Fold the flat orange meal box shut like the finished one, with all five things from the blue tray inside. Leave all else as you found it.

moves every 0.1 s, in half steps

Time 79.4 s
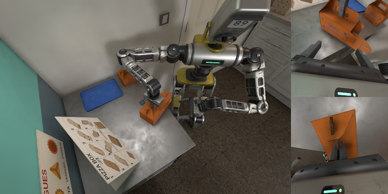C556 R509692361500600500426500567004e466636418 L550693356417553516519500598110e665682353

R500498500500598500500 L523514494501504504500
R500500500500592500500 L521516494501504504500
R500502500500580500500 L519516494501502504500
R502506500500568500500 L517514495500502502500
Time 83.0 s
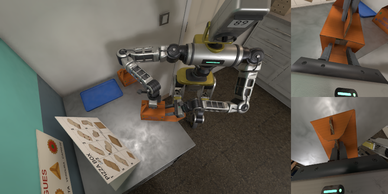C556 R509694361500600500508500600004e466636418 L526705359414550507508500600045e646690360

L476500502
L492500499
hold
L504500497
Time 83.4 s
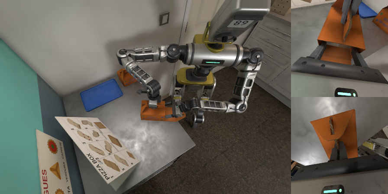C556 R509694361500600500508500600004e466636418 L524705359414550507508500600080e642690360

L520498496
L542498496500500500490
L578496494500500498480
L610496490499500494460
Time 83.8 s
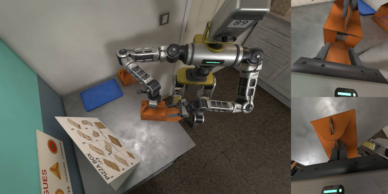C556 R509694361500600500508500600004e466636418 L537704358414551507508500600046e652690359

L630500490500502488466e619476492
L634508490499502486500e624466500
L624528491499500486500e612468514
L602546493499500486500e591474522
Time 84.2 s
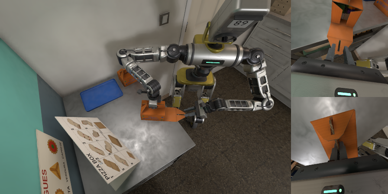C556 R509694361500600500508500600004e466636418 L565708356420560506508500600026e678684360

L558558495500500488500
L512562500501500492500
L470554503499502494500
L446538504
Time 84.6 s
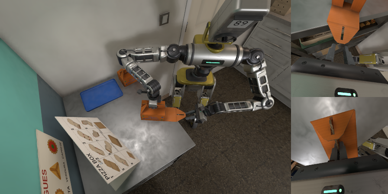C556 R509694361500600500508500600004e466636418 L565720356424564507509500600026e680686363

L456496502
L476454502
L476430500500498502500
L464426503501498506500
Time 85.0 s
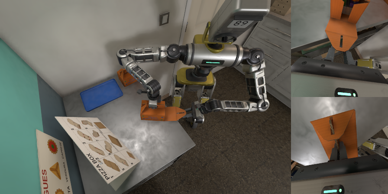C556 R509694361500600500508500600004e466636418 L558710356423563506508500600026e673686360

L452428503502500510500
L442432505500500512500
L438444505501500514500
L440456505501500516500
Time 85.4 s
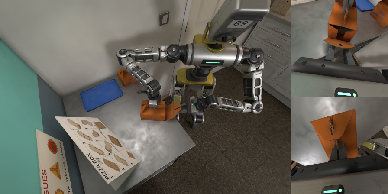C556 R509694361500600500508500600004e466637418 L546697357417556507508500600026e662686356

L442468503501500518500
L446478504501500518500
L462486503501500514500
L480494502501500508500
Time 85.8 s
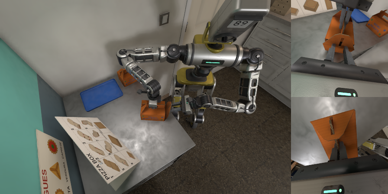C556 R509694361500600500508500600004e466637418 L536692358412546507508500600026e653688357

L492498499
hold
L500500500
hold
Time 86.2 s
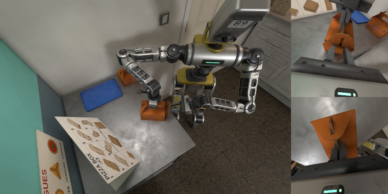C556 R509694361500600500508500600004e466636418 L535692358411545508508500600026e653688357

hold
L498500500
R502502500 L490498500
R502502498 L480494500e480492491
L474492501499500496500
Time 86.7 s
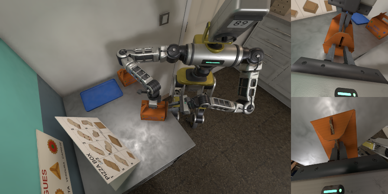C556 R509694360500600500508500600004e466637418 L532691358411546508508500600026e650688356

L474492503499500492500
L476492502498500488500
L478492500499500484500
L478494502498500480500
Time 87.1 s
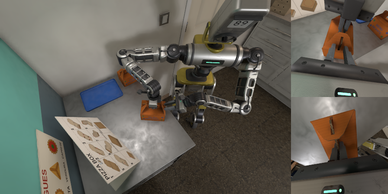C556 R509694360500600500508500600004e466637418 L527689359417555507508500600026e642684353

L482496501498500480500
L486496503500500488500
L492498501499500496500
hold
